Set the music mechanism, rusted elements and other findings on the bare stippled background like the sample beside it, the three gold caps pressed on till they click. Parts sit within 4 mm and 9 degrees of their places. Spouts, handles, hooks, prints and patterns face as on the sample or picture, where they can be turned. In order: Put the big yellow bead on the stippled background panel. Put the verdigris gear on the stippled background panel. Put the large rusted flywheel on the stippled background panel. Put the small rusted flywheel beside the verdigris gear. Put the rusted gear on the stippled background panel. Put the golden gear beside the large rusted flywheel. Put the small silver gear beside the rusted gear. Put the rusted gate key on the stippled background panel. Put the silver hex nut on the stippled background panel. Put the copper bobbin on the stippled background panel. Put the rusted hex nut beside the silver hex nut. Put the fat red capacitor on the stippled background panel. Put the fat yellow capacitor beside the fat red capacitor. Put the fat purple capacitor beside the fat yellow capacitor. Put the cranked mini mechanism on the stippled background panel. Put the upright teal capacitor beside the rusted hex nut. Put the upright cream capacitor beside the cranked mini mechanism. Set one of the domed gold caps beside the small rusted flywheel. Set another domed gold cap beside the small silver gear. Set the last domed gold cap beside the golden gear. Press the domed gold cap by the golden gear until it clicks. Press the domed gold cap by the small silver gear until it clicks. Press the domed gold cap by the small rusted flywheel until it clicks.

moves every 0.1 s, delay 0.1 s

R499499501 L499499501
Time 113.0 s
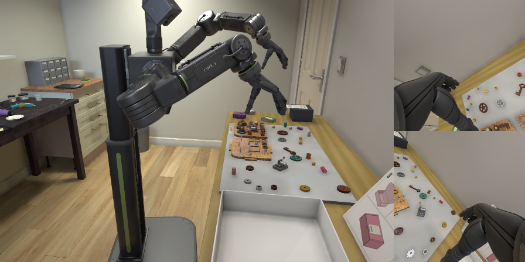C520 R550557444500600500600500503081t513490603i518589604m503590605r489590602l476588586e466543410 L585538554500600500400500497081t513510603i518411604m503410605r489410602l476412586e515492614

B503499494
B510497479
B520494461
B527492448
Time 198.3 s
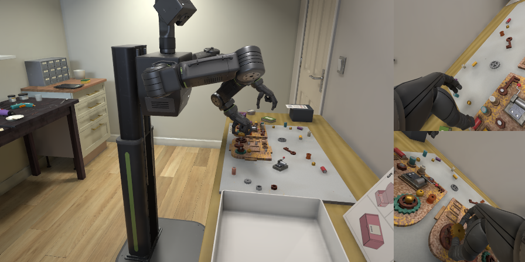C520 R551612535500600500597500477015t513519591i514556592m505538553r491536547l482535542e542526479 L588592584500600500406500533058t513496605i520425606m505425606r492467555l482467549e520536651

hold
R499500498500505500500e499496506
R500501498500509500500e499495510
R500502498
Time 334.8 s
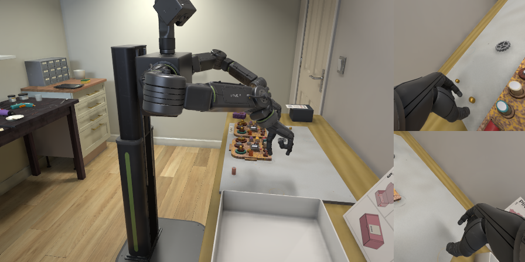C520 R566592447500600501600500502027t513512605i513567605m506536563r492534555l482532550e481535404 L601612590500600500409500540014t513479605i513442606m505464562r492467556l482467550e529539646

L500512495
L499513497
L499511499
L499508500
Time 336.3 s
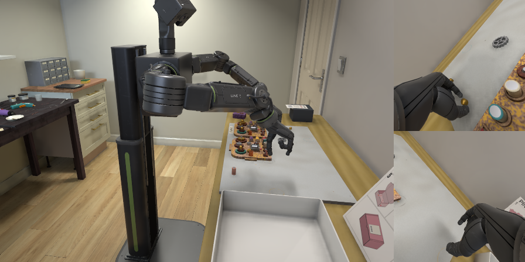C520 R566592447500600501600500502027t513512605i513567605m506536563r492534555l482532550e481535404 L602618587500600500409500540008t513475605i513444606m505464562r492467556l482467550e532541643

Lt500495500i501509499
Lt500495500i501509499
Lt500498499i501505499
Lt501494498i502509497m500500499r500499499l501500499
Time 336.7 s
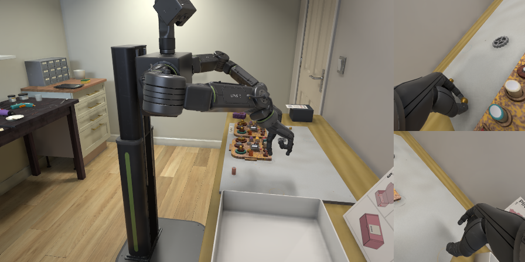C520 R566592447500600501600500502027t513512605i513567605m506536563r492534555l482532550e481535404 L602618587500600500409500540002t513471605i513449607m505464562r492467556l482467550e531541644

Lt501491496i502512495m500500497r500500497l501500498
L499500500t501491497
L499495500t501490497m500500497l501500498
L498489499500499500500t500491498i501508498m500500497r500500498l500500498
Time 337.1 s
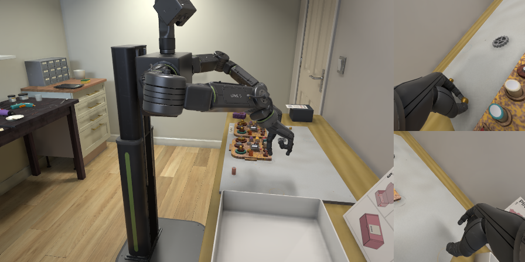C520 R566592447500600501600500502027t513512605i513567605m506536563r492534555l482532550e481535404 L602618587500600500409500540001t513471604i513451605m506464560r492467553l482467548e531541644

L495481494500497500500t501494499i501505499r500500498l500500498
L490476486500494500500m500500498r500500498e500492500
L483474474500492500500r500499499l500499499e504491496
L477476463500491500500
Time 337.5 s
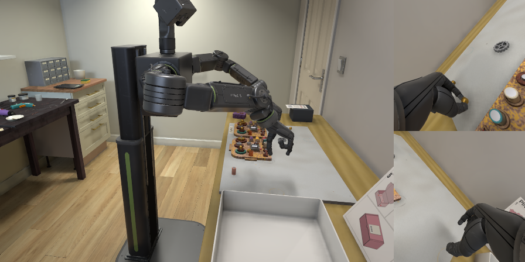C520 R566592447500600501600500502027t513512605i513567605m506536563r492534555l482532550e481534404 L600612585500600500407500536001t513471605i513450606m506463557r492467551l482467546e531539644

L471480455500492500500
L467482450500492500500t501492498i501508498r499499499
L463486448500493500500t501492497i501509497m500499499l500500499
L461489448500493500500t501491497i501510497m500499498r500499498l500499499e528495473
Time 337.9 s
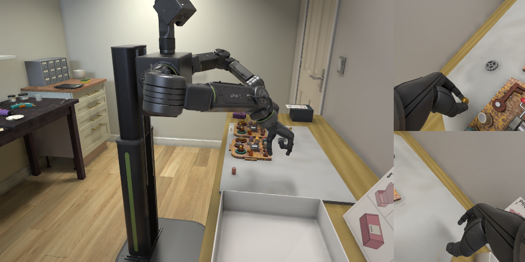C520 R566592447500600501600500502027t513512605i513567605m506536563r492534555l482532550e481535404 L590605570500600500404500527001t513470605i513450606m506463557r492465550l482466546e536538640

L460492448500494500500t501490497i502511497l500499498
L459493449500494500500i502510497m500500498r500499498
L458495449500494500500m500500498e535494454
L457497450499494500500l500500499e535483443
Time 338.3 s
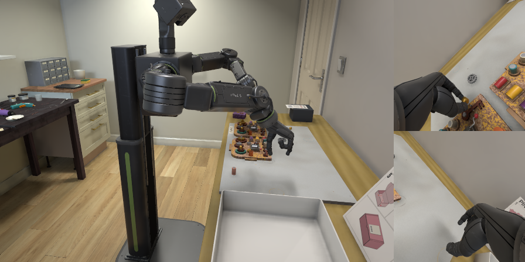C520 R566592447500600501600500502027t513512605i513567605m506536563r492534555l482532550e481534404 L577603552500600500402500519001t513470605i514451606m506462554r492464548l482465544e547536627

L455499451499494501500e534471432
L455500453500493501500e529466421
L455502455500493501500e521464412
L457505457500493500500e512465409
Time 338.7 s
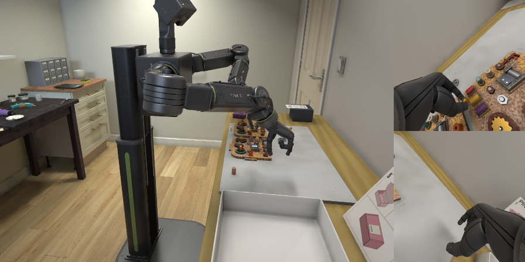C520 R566592447500600501600500502027t513512605i513567605m506536563r492534555l482532550e481534404 L562602535500600500401500512001t513470605i514451606m506462553r492464548l482465543e557526602

L461507463500493500500e502471413
L467509469500492500500e496479424
L475511478500493500500e493487440
L483512486500493500500e493492455
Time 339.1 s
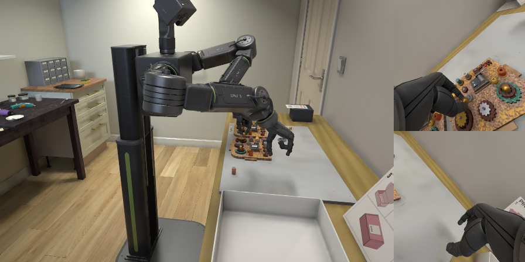C520 R566592446500600501600500502027t513512605i513567605m506536563r492534555l482532550e481535404 L549605523501600500400501503001t513470605i514451606m506462553r492464548l482465543e556518574

L491509493e495496474
Lt501493498i500507498e497498488
Lt501495498i500505498m500500502r500500501l501500501
Lr500501502l501501502
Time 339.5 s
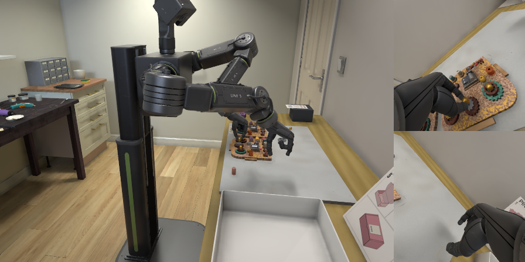C520 R566592446500600501600500502027t513512605i513567605m506536563r492534555l482532550e481535404 L546608520500600500400500498001t513470605i513451606m506462553r492464548l482465543e555517567

Lm500501503
Lr500501502l500501502
hold
L499500502
hold
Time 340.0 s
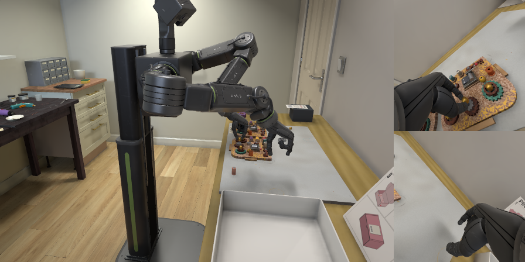C520 R566592446500600501600500502027t513512605i513567605m506536563r492534555l482532550e481535404 L546608520500600500400500498001t513471604i513450606m506463556r492465550l482466546e555517568

hold
hold
hold
L499500503e499497499
L498501504e498494497
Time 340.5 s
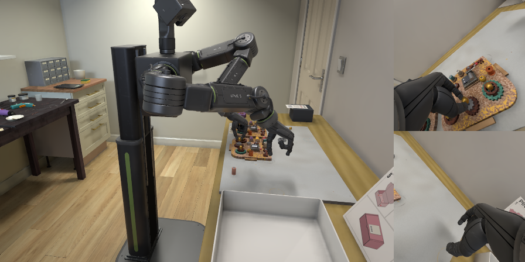C520 R566592446500600501600500502027t513512605i513567605m506536563r492534555l482532550e481535404 L546608520500600500400500498001t513471604i513450606m506463556r492465551l482467546e555517568

L498503504e496492493
L498504502e496493492
L499503501e497496493
L499503501
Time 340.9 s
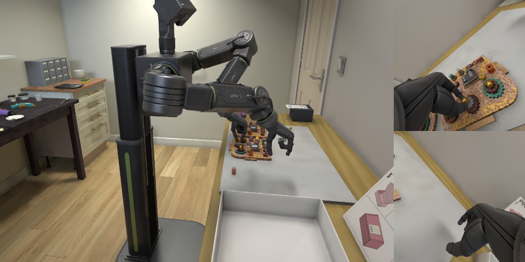C520 R566592446500600501600500502027t513512605i513567605m506536563r492534555l482532550e481535404 L546609521500600500400500498001t513471604i513450606m506463556r492465551l482467546e554515565

L500504501
L499505502
L499504501
hold
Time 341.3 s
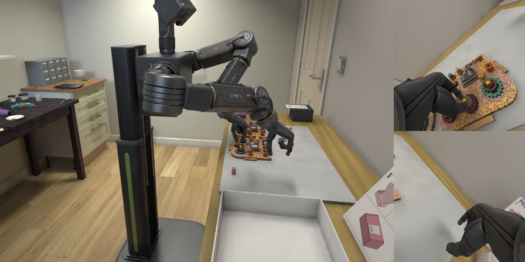C520 R566592446500600501600500502027t513512605i513567605m506536563r492534555l482532550e481534404 L546611521500600500400500498001t513470604i513450606m506463556r492465551l482467546e554516564

hold
hold
Lt500496499i501504499m500500501
Lt500499500i500501500m500500501
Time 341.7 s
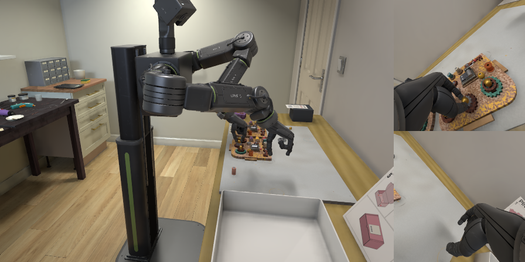C520 R566592446500600501600500502027t513512605i513567605m506536563r492534555l482532550e481534404 L546611521500600500400500498001t513471604i513450606m506463556r492465551l482467546e554516564

L500500501t500501500i500499500m500500499
L500499501t500501500i500499500m500500499
L500493501t500502500i500498500
L501485503t500502500i499498500
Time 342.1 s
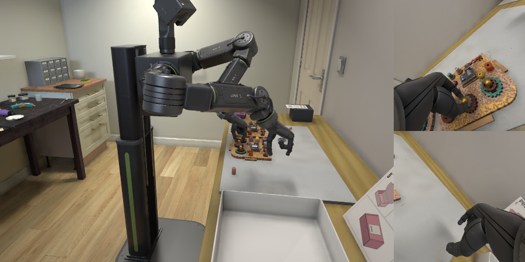C520 R566592446500600501600500502027t513512605i513567605m506536563r492534555l482532550e481534404 L546611521500600500400500498003t513472605i513449606m506463556r492465551l482467546e554516564

L510480511t500505500i499494500m500500501r500500501l500500501
L521480521t500506500i500493499m500500502r500500502e498479535
L534485531i500495499r500501503l500500501e498481547
L542490538m500500502l500500501e497485553
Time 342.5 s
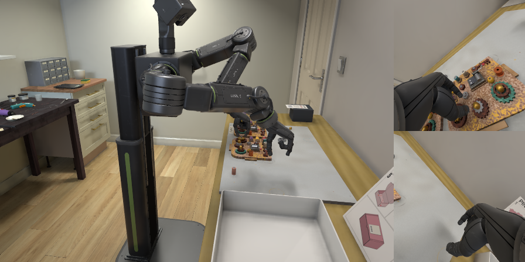C520 R566592446500600501600500502027t513512605i513567605m506536563r492534555l482532550e481534404 L552604526500600500400500498013t513478605i513442605m506464558r492466552l482467547e553509575

L546495542r500500502l500500501e496491556
L548497543m499500504r500500502l500500501e497501560
L547499543500500500500m499500502l500500501e497515567
L547501542m500500502l501501502e497530571
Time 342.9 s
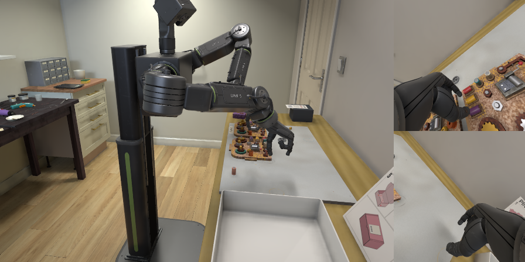C520 R566592446500600501600500502027t513512605i513567605m506536563r492534555l482532550e481534404 L568603540500600500400500499014t513479604i513441605m505464561r492466555l482467548e552509595

L547503543m500500502e493537570
L548503544l500500501e489540564
L548504544l500500501e486541556
L548505544e484542549
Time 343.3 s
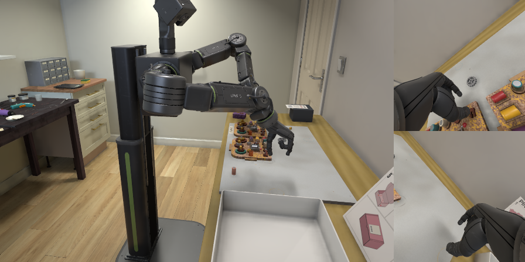C520 R566592447500600501600500502027t513512605i513567605m506536563r492534555l482532550e481534404 L585604554499600500400499499014t513479604i513441605m505464563r492466555l482467550e549521618

L547506543e484541540
L548506543e486532529
L547507543
L547508542
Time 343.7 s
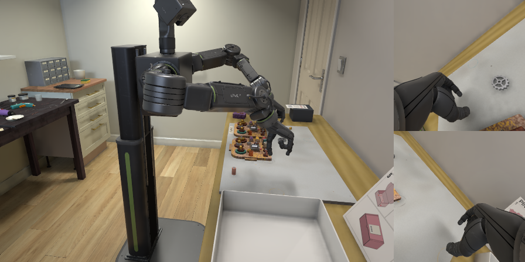C520 R566592447500600501600500502027t513512605i513567605m506536563r492534555l482532550e481535404 L602607568499600500400499498014t513479604i513441605m505464563r492466555l482467550e544533630

L545508539
L542509536
L535509529
L527508522
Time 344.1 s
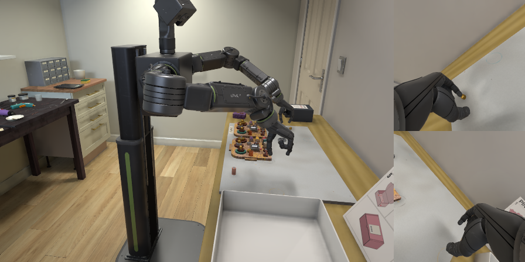C520 R566592447500600501600500502027t513512605i513567605m506536563r492534555l482532550e481535404 L615609580499600500400499498014t513479604i513441605m505464563r492466555l482467550e544535631

L516505513
hold
hold
hold
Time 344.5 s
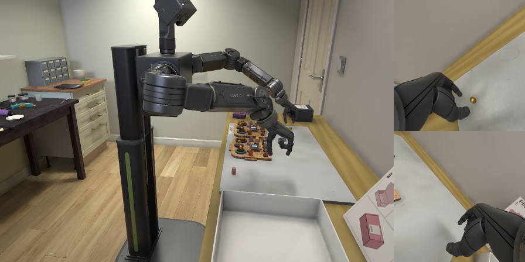C520 R566592447500600501600500502027t513512605i513567605m506536563r492534555l482532550e481535404 L621611585500600500400500498014t513479604i513441605m505464563r492466555l482467550e545537630

hold
hold
L499500499
L499500498
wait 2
L499499500
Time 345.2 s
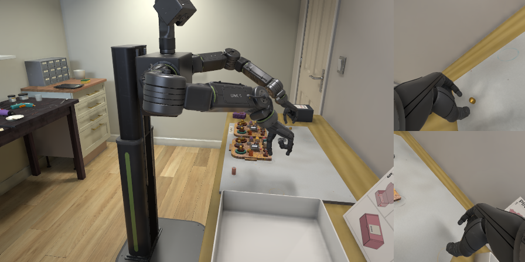C520 R566592447500600501600500502027t513512605i513567605m506536563r492534555l482532550e481535404 L621612584500600500400500498014t513479605i513441605m505464563r492466555l482467550e545537629

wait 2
L501501498e504499495
L502504496e506499492
L503508494
L503511495
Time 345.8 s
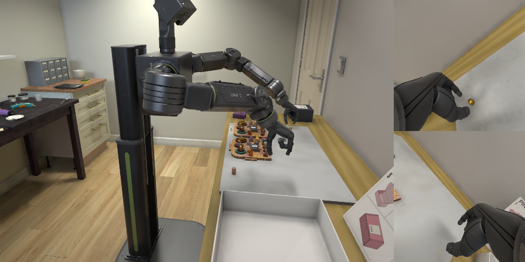C520 R566592447500600501600500502027t513512605i513567605m506536563r492534555l482532550e481534404 L622613583500600500400500498014t513479605i513441605m505464563r492466555l482467550e546537628

L502512497
L500512499
L499511501
L499508501
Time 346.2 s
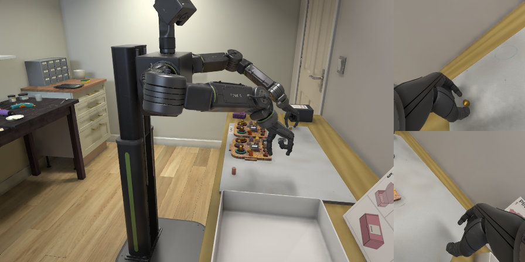C520 R566592447500600501600500502027t513512605i513567605m506536563r492534555l482532550e481534404 L623617582500600500400500498014t513479604i513441605m505464563r492466555l482467550e548539626

hold
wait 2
L499500500t500497500i500502500
Lt500495500i500504500
hold
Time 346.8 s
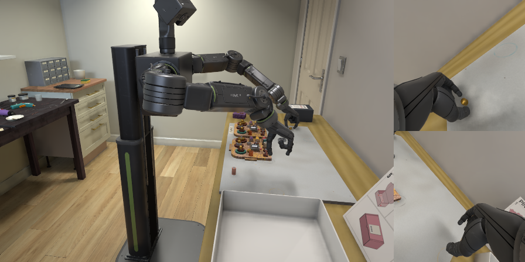C520 R566592447500600501600500502027t513512605i513567605m506536563r492534555l482532550e481534404 L622618582500600500400500498013t513478605i513443605m505464563r492466555l482467550e548540626

Lt500494500i500504500
Lt500494499i500504500
Lt500494499i500504500
Lt500494499i500504500
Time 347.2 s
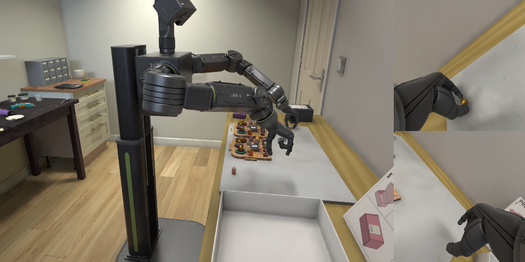C520 R566592447500600501600500502027t513512605i513567605m506536563r492534555l482532550e481534404 L622618582500600500400500498006t513474605i513447605m505464563r492466555l482467550e548540626

Li500505500
Lt500501500i500503500
Lt501497499i501504498m500500499
Lt501492498i502508497m500500497r500500498l500500498
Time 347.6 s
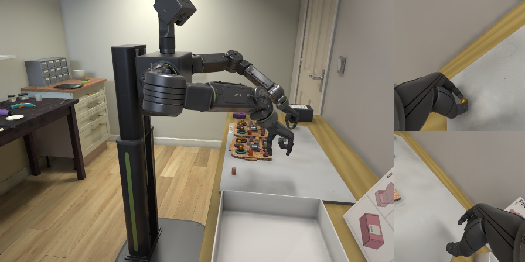C520 R566592447500600501600500502027t513512605i513567605m506536563r492534555l482532550e481534404 L623618582500600500400500498003t513472604i513449606m505464563r492466555l482467550e548539626

Lt501491497l501500498
L498499500m500500497r500500497
L499495500i500508498m500500497l501499498
L498489499500499500500r500500498
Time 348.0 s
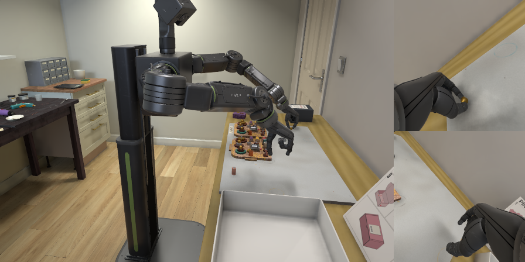C520 R566592447500600501600500502027t513512605i513567605m506536563r492534555l482532550e481534404 L622618582500600500400500498001t513470604i514449605m505464559r492466553l483467548e548539626

L493482496500497500500t500496499i501506498m500500497r500500498l500500498
L486477492500495500500t500498500i501504499r500500498l500500498
L475475485500494500500r500499498
L465476478500493500500i500503499e495486505
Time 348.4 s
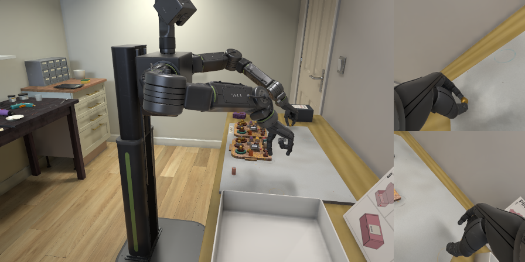C520 R566592447500600501600500502027t513512605i513567605m506536563r492534555l482532550e481534404 L620612580500600500400500495002t513471604i514450605m505463556r492466551l482467546e547537627

L456479471500494500500t500495499i500504499l500499500e497487502
L451483468500494500500t500494498i500505498e500489498
L447487465500494501500t500493498i501506498m500499500e503493495
L446489465500494501500i501507498m500499499r499499499l500500499e506494491
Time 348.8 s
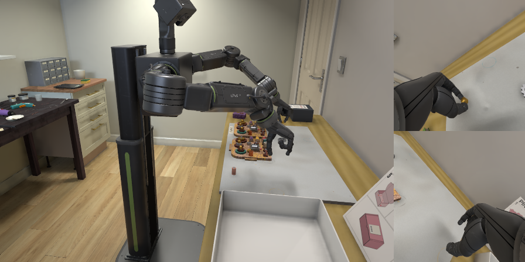C520 R566592447500600501600500502027t513512605i513567605m506536563r492534555l482532550e481534404 L603605569501600500401501486002t513471604i513450605m505463556r492465550l482466545e545533628

L446491464500495501500t500492498i501508498m500499498e510493484
L446493464500495500500r500499498l500499498e513489479
L445495464500495501500t501492497i502509497m500500498e517479466
L445497464500495501500e518468456
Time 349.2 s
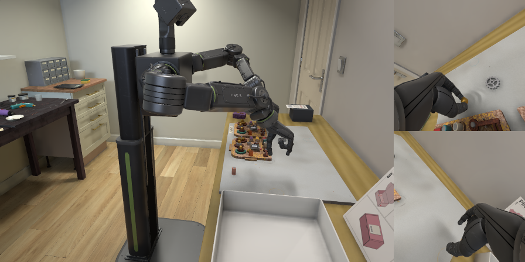C520 R566592447500600501600500502027t513512605i513567605m506536563r492534555l482532550e481534404 L585603557501600500402501480002t513470604i513450605m505462554r492464548l482465543e549529622

L445499464500495501500e518463443
L445500465500495501500e515462433
L446502466500494501500e511464425
L448504468500494501500e505468419
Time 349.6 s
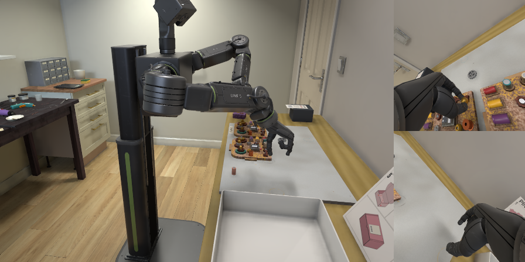C520 R566592446500600501600500502027t513512605i513567605m506536563r492534555l482532550e481535404 L569602547501600499403500475002t513471604i514451605m505462553r492464548l482465543e553520608

L454508472501494501500e500475422
L462510476501494500500e496482429
L472512483500494501500e496494447
L481513490500494501500
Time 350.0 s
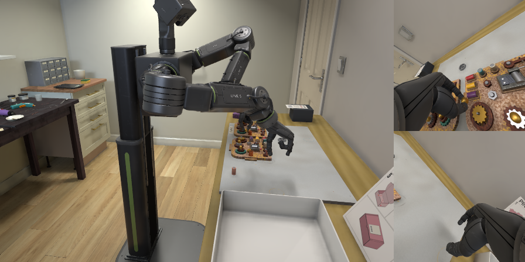C520 R566592446500600501600500502027t513512605i513567605m506536563r492534555l482532550e481535404 L553606536501600500405501467002t513471604i514451605m505462553r492464548l482465543e554510577

L490510496t501493498i500506498
L496505499500498500500t501495499i500503499m500500501
Lt501496499i500503499m500500502r500500501l500501501
Lm500500503r500501502l500501502
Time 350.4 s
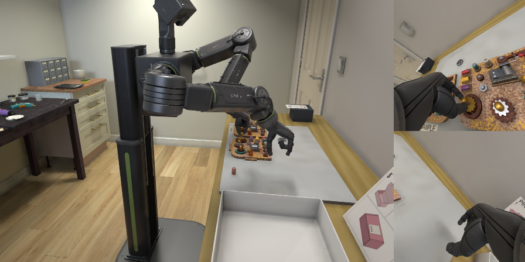C520 R566592447500600501600500502027t513512605i513567605m506536563r492534555l482532550e481534404 L551608535500600500407500464002t513471604i513450605m505463554r492464548l482465543e554511572

L499500501
hold
L498501502
L497501502
L497502502
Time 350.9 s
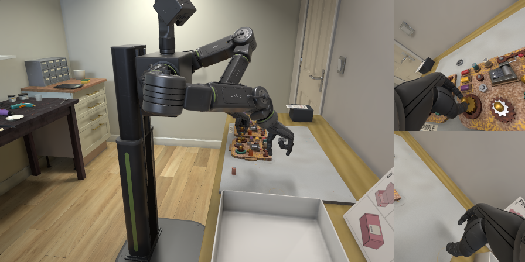C520 R566592446500600501600500502027t513512605i513567605m506536563r492534555l482532550e481534404 L551608535500600500407500464002t514471604i513449605m505463556r492465550l482466545e554512572

L498503501
L499504501
L499504501
L499504501
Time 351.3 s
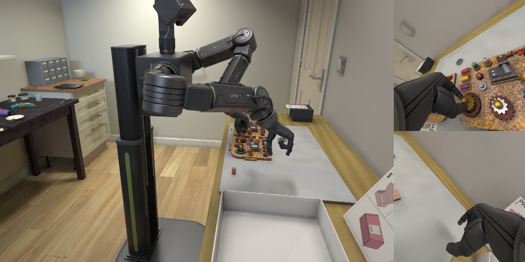C520 R566592446500600501600500502027t513512605i513567605m506536563r492534555l482532550e481534404 L550609535500600500407500464002t514471604i513449605m505463556r492465550l482466545e554513572

L499505501
hold
hold
hold
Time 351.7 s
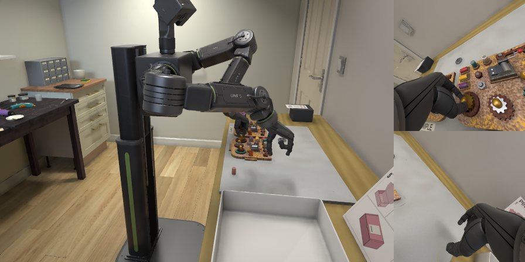C520 R566592446500600501600500502027t513512605i513567605m506536563r492534555l482532550e481534404 L550611535500600500407500464002t514471604i513449605m505463556r492465550l482466545e555514571

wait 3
L499499502
hold
Lt499496500i500505499m500501501r500500501l501500501
hold
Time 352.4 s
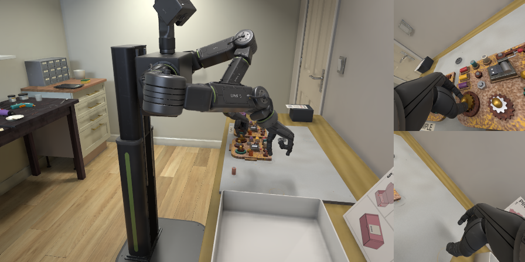C520 R566592446500600501600500502027t513512605i513567605m506536563r492534555l482532550e481534404 L550611535500600500407500464002t514471604i513449605m505463556r492465550l482466545e555514571

hold
hold
L499501501t500497499i501504499
Lt500499500i500501500
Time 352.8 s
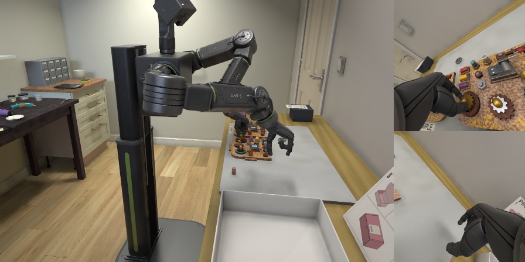C520 R566592446500600501600500502027t513512605i513567605m506536563r492534555l482532550e481534404 L550611535500600500407500464002t513471605i513450606m505464557r492465551l482466546e555514571

Lt500501500i500499500
L499499501t500502500i500499500
L499495501t500502500i500498500
L499488501t500503500i499497500
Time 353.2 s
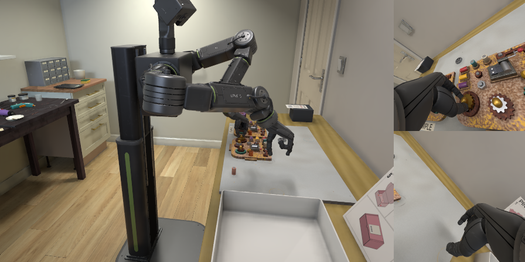C520 R566592446500600501600500502027t513512605i513567605m506536563r492534555l482532550e481534404 L550611535500600500407500464004t513472605i513448606m505463557r492465551l482466546e555514571

L499482501t500506500i499495500m500500501r500500501e492480502
L499478501t500504500i500497500m500500502r500500502l500501502e487471499
L499484501m500499503e488475497
L499491501m500499503r500500502l500501503
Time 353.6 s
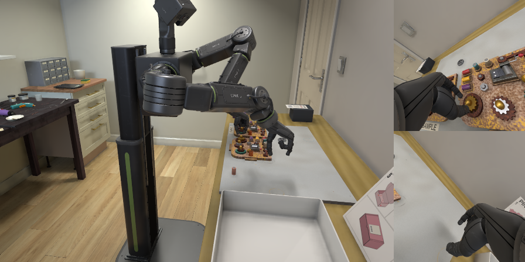C520 R566592446500600501600500502027t513512605i513567605m506536563r492534555l482532550e481534404 L550605535500600500407500464011t513477605i513444606m505463558r492465552l482466547e551506572

Lt500500499m500500502
Lm500500502r500500502
Ll500500501
Li500499500
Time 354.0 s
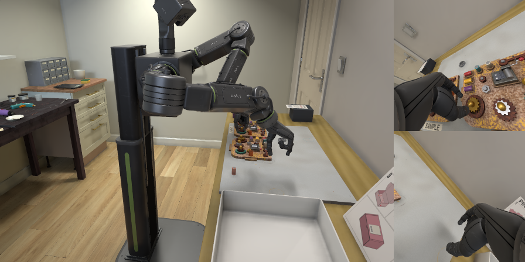C520 R566592446500600501600500502027t513512605i513567605m506536563r492534555l482532550e481535404 L550604536500600500407500464011t513477604i513444606m506463561r492465554l482467549e551505571

Lt512496500i499489500m499500506r500500501
Lt533480493i500470497m498492527r500502512l501502504
Lt541464481i502452487m497455543r497482539l497494524
Lt530453468i508450478m497419524r493439542l489464537
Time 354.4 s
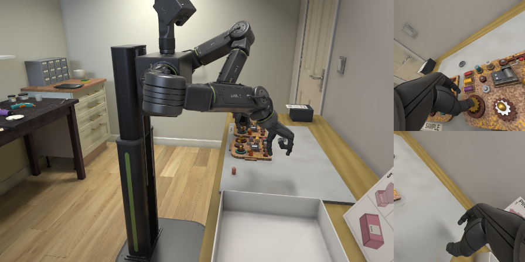C520 R566592446500600501600500502027t513512605i513567605m506536563r492534555l482532550e481535404 L550604535500600500407500464014t545460599i513414603m503453592r492467572l484468558e551505571

Lt502452463i508469482m500419494r493414513l482435519
Lt492469475i507487490r496432488l485440499
Lt494487489i503495495m502489493r500476488l496464486
Lt499500501i499506506m500506505r501497497l500489492
